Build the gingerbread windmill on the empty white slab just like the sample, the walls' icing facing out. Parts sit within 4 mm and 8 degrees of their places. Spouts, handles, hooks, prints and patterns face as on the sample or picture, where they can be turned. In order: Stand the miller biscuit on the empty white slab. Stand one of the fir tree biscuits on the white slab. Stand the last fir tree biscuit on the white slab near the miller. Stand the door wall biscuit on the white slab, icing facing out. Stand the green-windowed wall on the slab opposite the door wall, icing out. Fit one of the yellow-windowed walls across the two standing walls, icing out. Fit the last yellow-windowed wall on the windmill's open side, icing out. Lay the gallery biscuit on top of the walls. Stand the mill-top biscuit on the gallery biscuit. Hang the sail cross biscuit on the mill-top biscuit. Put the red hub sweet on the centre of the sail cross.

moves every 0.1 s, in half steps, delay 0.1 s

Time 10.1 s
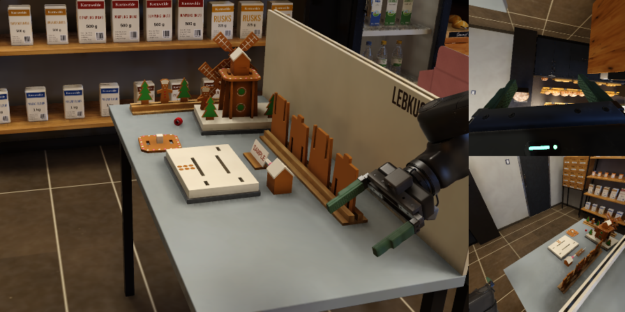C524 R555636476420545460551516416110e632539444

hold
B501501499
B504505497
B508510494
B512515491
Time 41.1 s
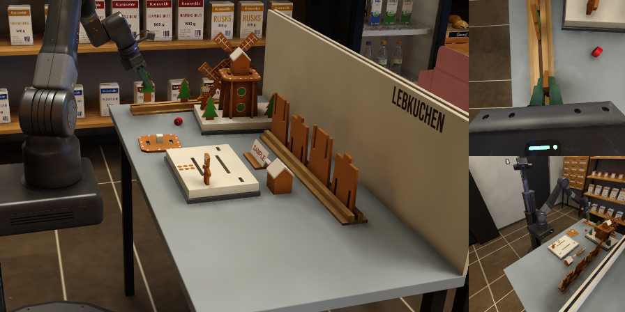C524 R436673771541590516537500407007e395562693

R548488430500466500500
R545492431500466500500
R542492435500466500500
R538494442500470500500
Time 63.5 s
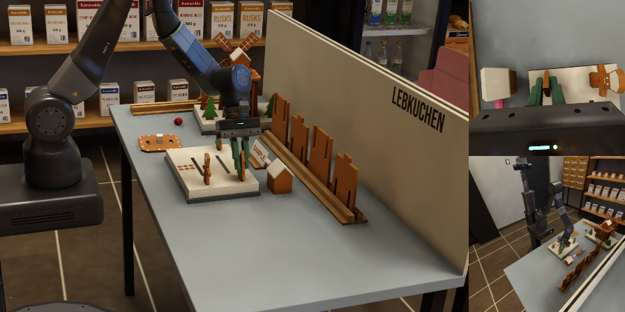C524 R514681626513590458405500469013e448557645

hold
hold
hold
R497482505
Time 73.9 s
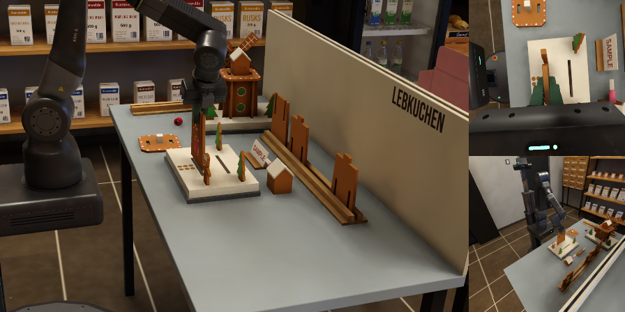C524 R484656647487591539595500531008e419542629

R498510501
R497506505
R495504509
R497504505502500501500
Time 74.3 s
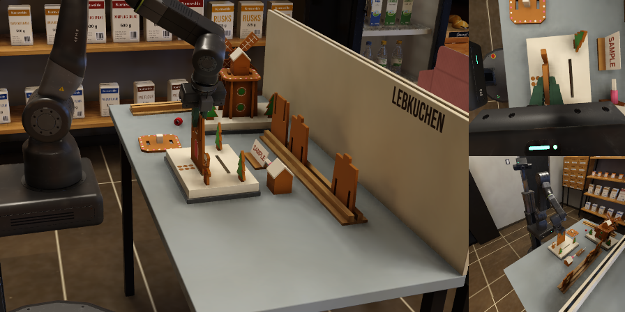C524 R483659647488592538595500531008e420543629

R501504498506500502500
R502504492508500502500
R503504490
R500502494502500501500
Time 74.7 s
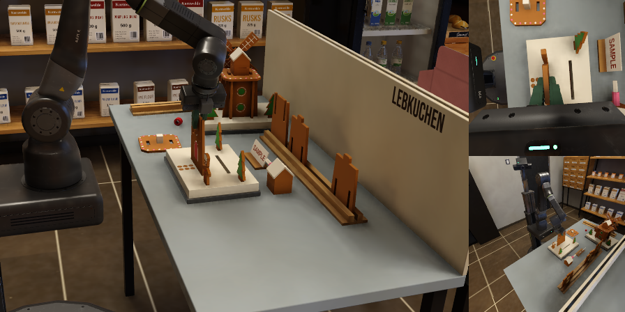C524 R483660647487590541595500531008e422543629

hold
R498498499
hold
R498500499
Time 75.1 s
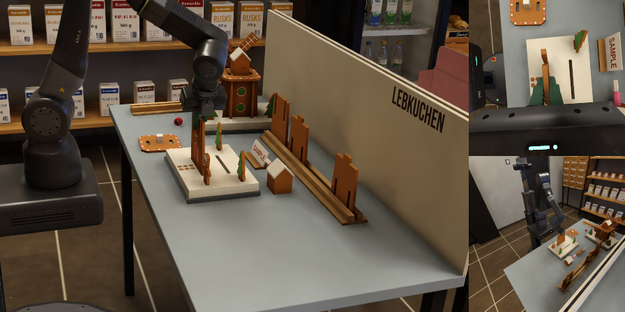C524 R483660646487590542595500531008e423543629

R500510500500500500500
R500520500502500501500
R498520499
R498516499500500500505
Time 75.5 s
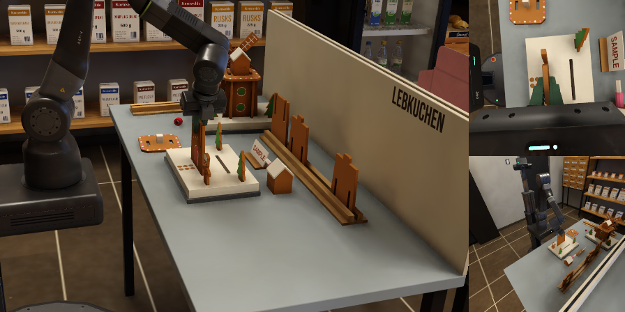C524 R483664646486590542595500531008e426544629

hold
hold
hold
R498498501500500500514
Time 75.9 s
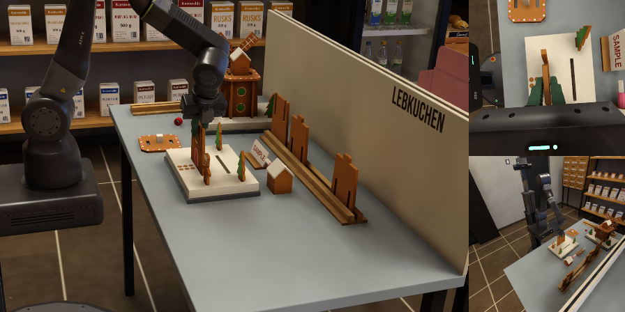C524 R483665646486590542595500531013e427545629

hold
hold
hold
R500500500
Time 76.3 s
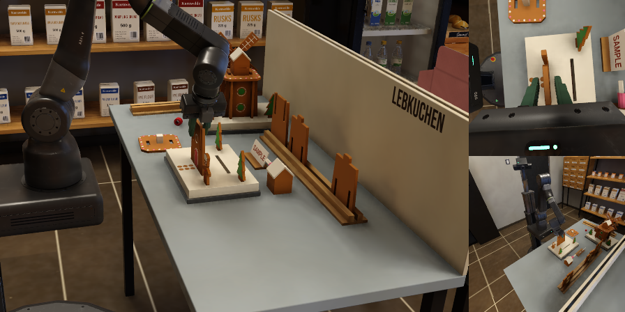C524 R483665646486590542595500531027e427545629

hold
hold
R500482492
R502466484
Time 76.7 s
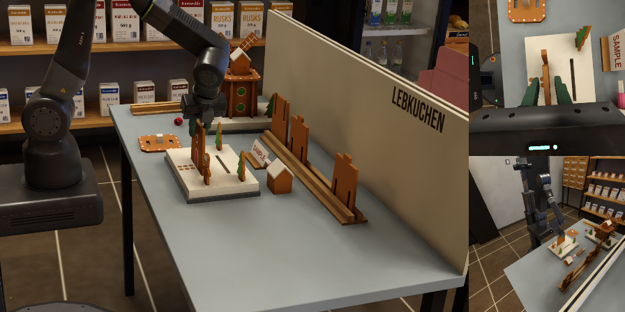C524 R484664646486590542595500531027e427545629

R504454478
R512448480
R532452504
R555460535500500500503
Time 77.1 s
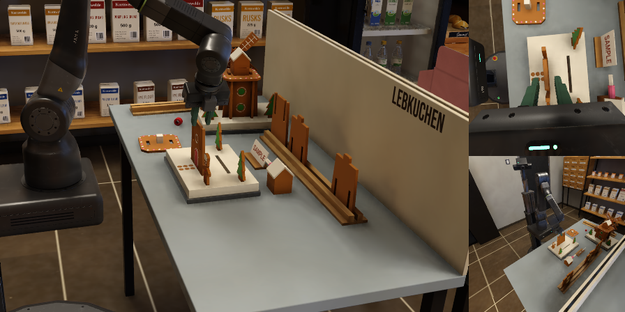C524 R486654642487590542595500531027e422543627

R567474558
R572486569
R575492574
R573494576
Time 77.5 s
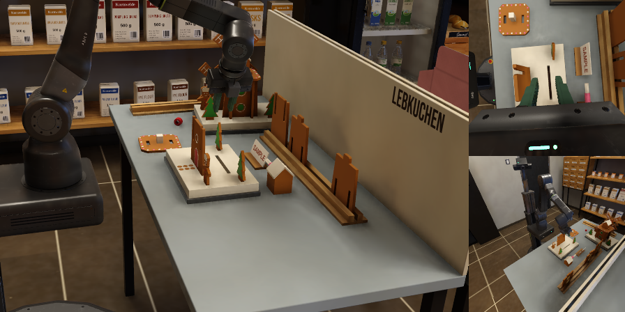C524 R502649655486590542595500531030e429546631

R570496577
R570496577
R571496575
R571498575
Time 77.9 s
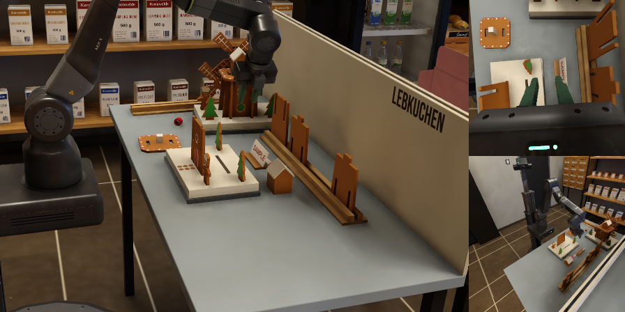C524 R518648672486590542595500531030e442552638

R570498577501500498500
R570498577
R571498575
R568498570
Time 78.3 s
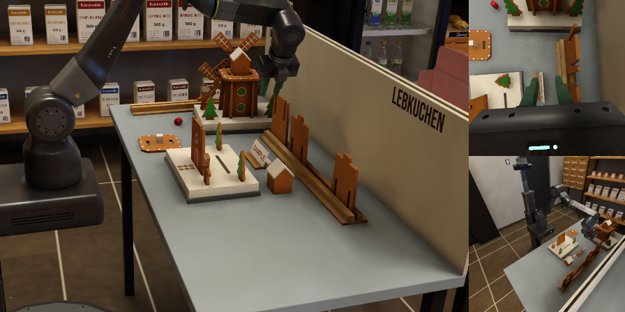C524 R536648691486590541595500531030e457565650

R556498561
R541502548
R521508530
R504514516
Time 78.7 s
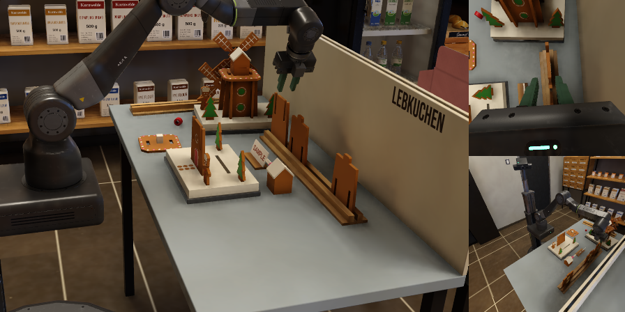C524 R546649702486590541595500532030e465574655

hold
R496502499
hold
hold
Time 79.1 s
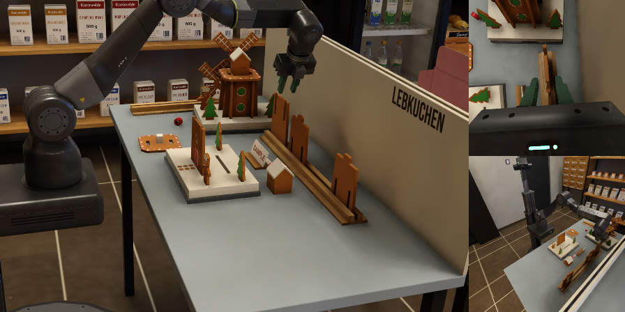C524 R546651703486590542595500531030e465575657

R497512503500498500497
R495526511500498500496
R491540518
R490546522
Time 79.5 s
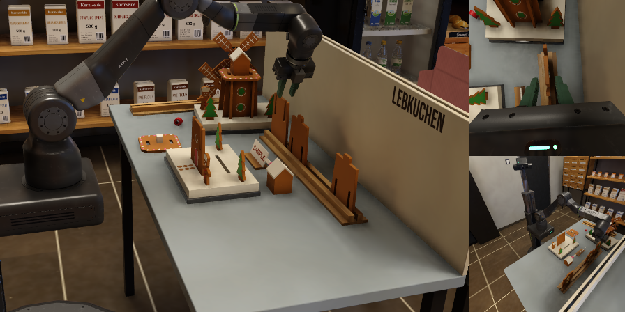C524 R545656705486590542595500532026e466577658

R490546520500500500497
R491540516
R494528513500500500497
R496516507
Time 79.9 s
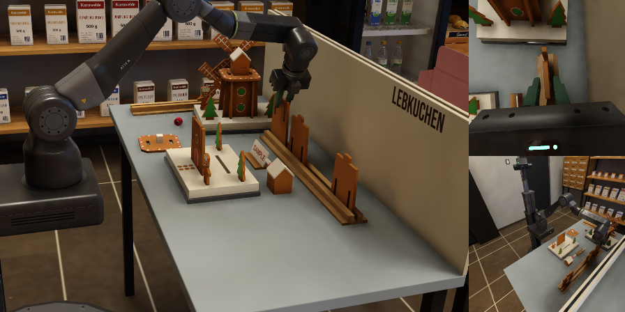C524 R544665709486590541595500532020e467579660

R497508503500500500497
hold
R498498499500500500497
hold
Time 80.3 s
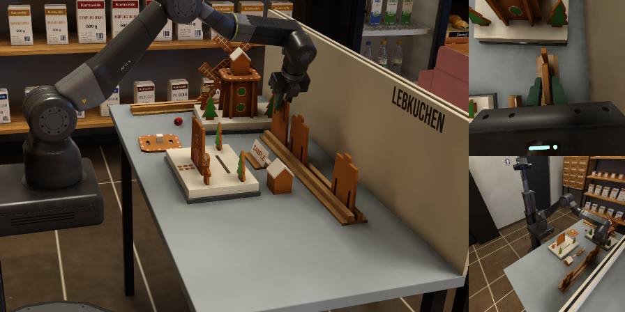C524 R544666710486590541595500532014e468580661

R499498498501500498497
hold
R498498499500500500497
R498498499
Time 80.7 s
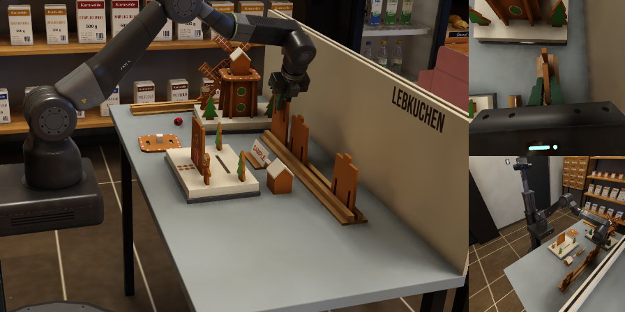C524 R544666710486590542595500532008e467580661

hold
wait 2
R498484499
R498466499
R497452497
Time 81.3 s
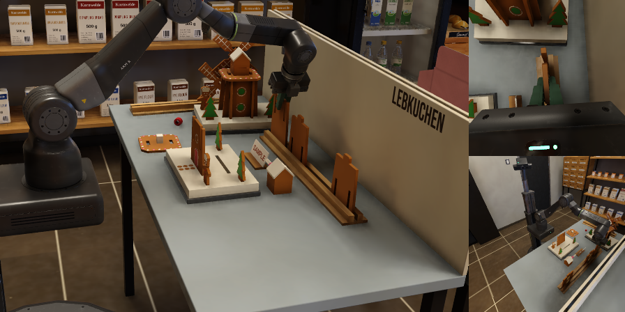C524 R544665710486590541595500532008e467579661

R496444491
R494436467
R490436444
R485450419
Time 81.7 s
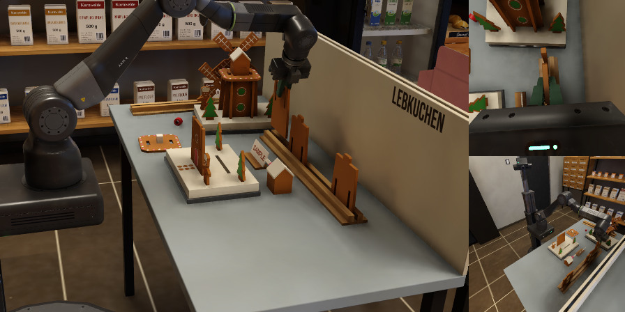C524 R543654707486590541595500532008e464575659

R480470406
R477484401
R471492401
R459494406500502500500
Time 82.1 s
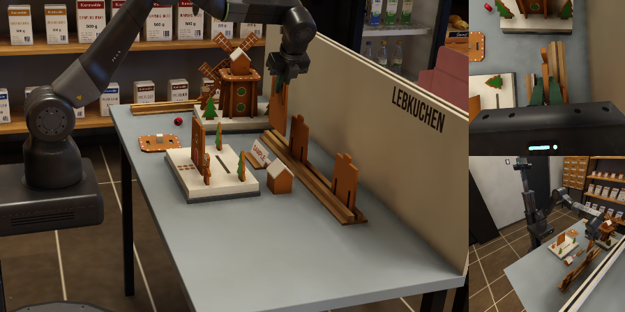C524 R539646687486590542595500532008e459566648

R447494411
R433492420
R424494430
R414494442
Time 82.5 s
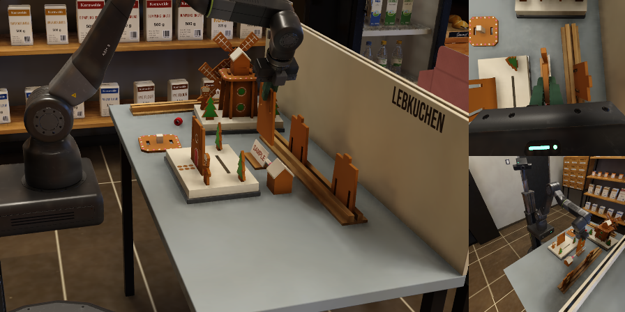C524 R528645668487590542595499531008e449556638

R410498449
R413504454
R422512458
R444524470
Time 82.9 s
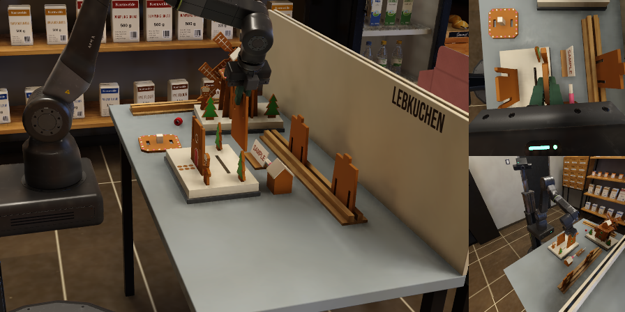C524 R507646655487590542595499531008e432547631

R467532483
R487530494
R496522499
R498510499
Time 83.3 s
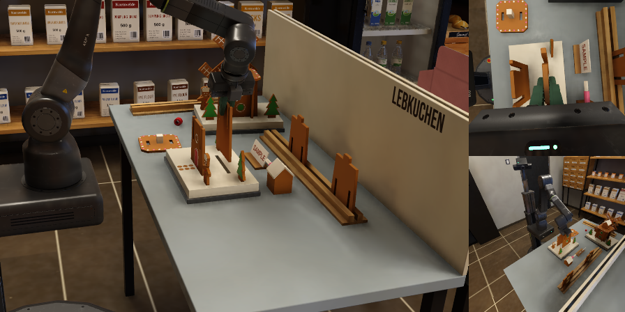C524 R501652651486590542595500531008e432547631

hold
hold
R498506501496500499500
R497516503494500498500
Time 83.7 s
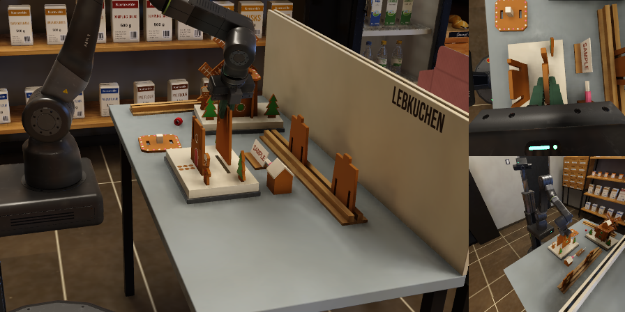C524 R501653651487590542595500531008e432547631

R497518503494500498500
R498516501494500498500
R498512501
R498508501
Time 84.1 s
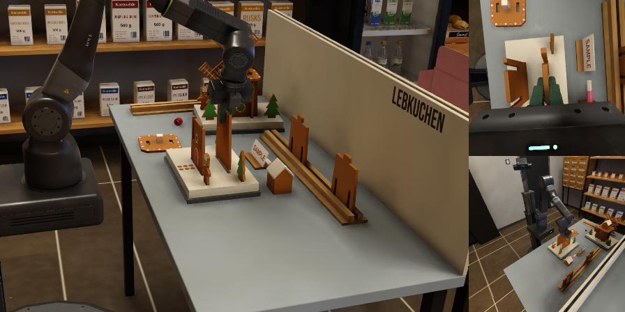C524 R501658652487592538595500531008e433547632

R495506505
R494504509
R497502503504500501500
R501504496506500502500
